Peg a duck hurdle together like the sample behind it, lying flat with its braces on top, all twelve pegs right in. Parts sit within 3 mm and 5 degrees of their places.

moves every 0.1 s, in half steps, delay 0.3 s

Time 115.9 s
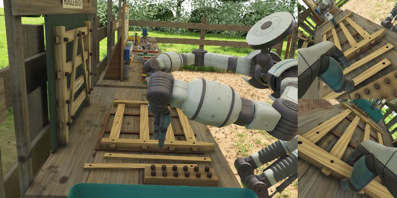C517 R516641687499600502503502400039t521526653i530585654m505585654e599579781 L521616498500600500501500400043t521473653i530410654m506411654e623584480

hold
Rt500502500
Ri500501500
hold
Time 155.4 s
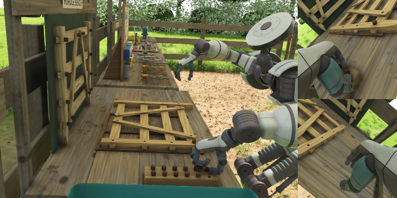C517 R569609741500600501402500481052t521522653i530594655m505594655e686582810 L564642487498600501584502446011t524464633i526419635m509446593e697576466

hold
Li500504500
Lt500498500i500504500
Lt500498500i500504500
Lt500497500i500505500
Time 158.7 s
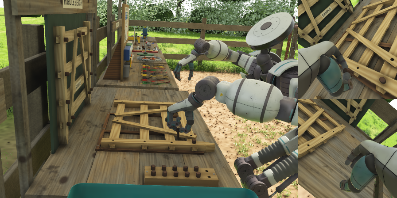C517 R569608741500600501402500481052t521522653i530594655m505594655e686582810 L538623538498600501584502447003t524459633i527426635m509446581e659578467

hold
hold
hold
L498514501
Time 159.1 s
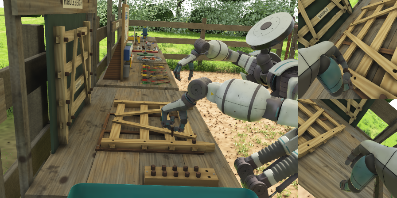C517 R569609741500600501402500481052t521522653i530594655m505594655e686582810 L535627543498600501584502447003t524459633i527426635m509446581e654580468

L498528499
L499532498
L499526498
L500520500
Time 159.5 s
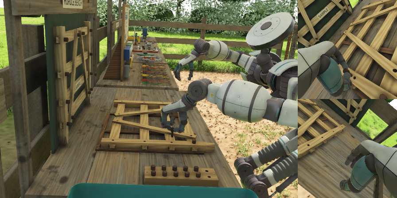C517 R569609741500600501402500481052t521522653i530594655m505594655e686582810 L535630543498600501584502446003t524459633i527426635m509446581e654580468

L500518500
L500520500
L500524500i501504498m500499499
L500528500
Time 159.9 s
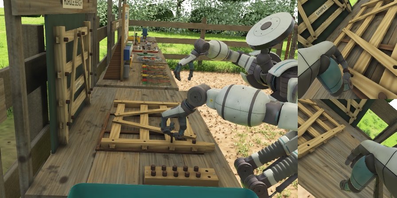C517 R569608741500600501402500481052t521522653i530594655m505594655e686582810 L535634543498600501584502446003t524459633i527426635m509446581e654581468

L502526499
L500516500
hold
hold
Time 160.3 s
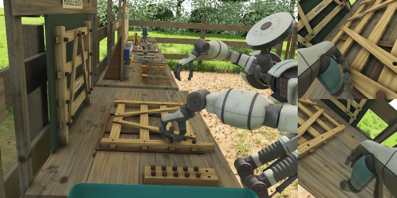C517 R569609741500600501402500481052t521522653i530594655m505594655e686582810 L535640543498600501584502446003t524459633i527426635m509445580e654582468

L500500500
Lt500498500i500502499
Lt500499500i500501500
Lt500501500i500499500
hold
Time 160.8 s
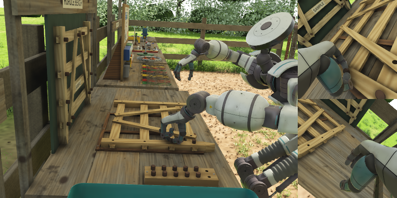C517 R569609741500600501402500481052t521522653i530594655m505594655e686582810 L535641543498600501584502446003t524459633i527427635m509445580e654582468

Lt500501500i500499500
Lt500501500i500499500
Lt500503500i499497500
Lt500506500i499494499m500501504
Lt500504500i499495500m500500507
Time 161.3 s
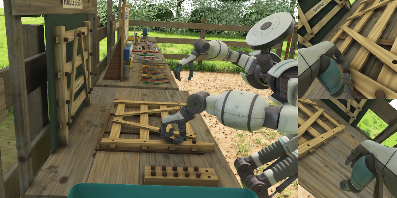C517 R569609741500600501402500481052t521522653i530594655m505594655e686582810 L535641543498600501584502446006t524461633i527425635m509445580e654582468

Lt500501500m500500507
Lm500500507
Lm500501506
hold
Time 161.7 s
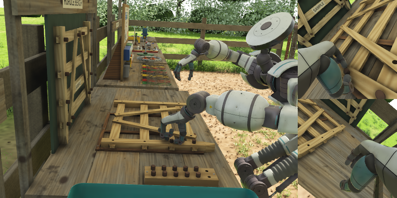C517 R569609741500600501402500481052t521522653i530594655m505594655e686582810 L535641543498600501584502446013t524465633i526420635m509445586e654582468

Lm500500502
hold
L500494500
L500474500
L502452493
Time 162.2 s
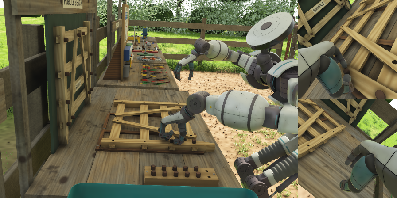C517 R569609741500600501402500481052t521522653i530594655m505594655e686582810 L535641543498600501584502446012t524465633i526419635m509446592e654582468

L511450466
L521460436
L526480413
L528496404
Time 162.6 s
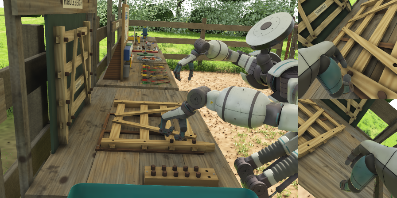C517 R569609741500600501402500481052t521522653i530594655m505594655e686582810 L536633540498600501584502446012t524465633i526419635m509446592e657581467

L527502402
L527504402
L529504402
L529502402
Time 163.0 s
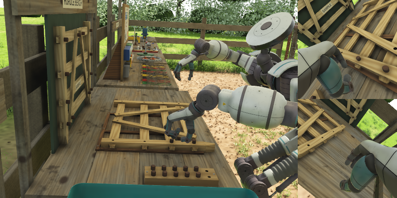C517 R569608741500600501402500481052t521522653i530594655m505594655e686582810 L542630521498600501584503446012t524465633i526419635m509446592e670579465

L528502404
L528502404e537500499
L527504402
L527504407
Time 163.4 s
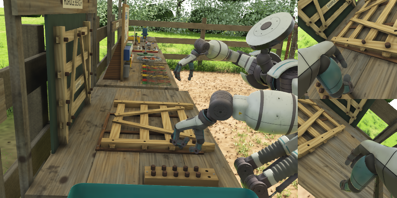C517 R569608741500600501402500481052t521522653i530594655m505594655e686582810 L548631500498600502584503446012t524465633i526419635m509446592e680577465

L523500422
L517502445
L510502470
hold
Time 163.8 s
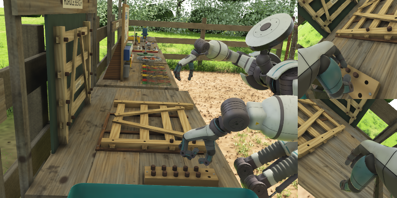C517 R569608741500600501402500481052t521522653i530594655m505594655e686583810 L553631480498600502584503446012t524465633i526419635m509446592e687576465

L500500500
hold
L500502500
L500516500
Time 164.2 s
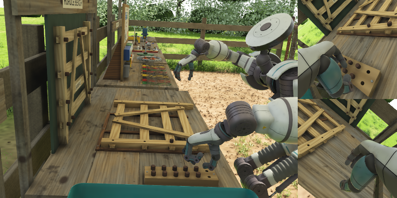C517 R569609741500600501402500481052t521522653i530594655m505594655e686583810 L554631477498600502584503446012t524465633i526419635m509446592e688576465

L498530501
L498536501
L500534500
L500530500
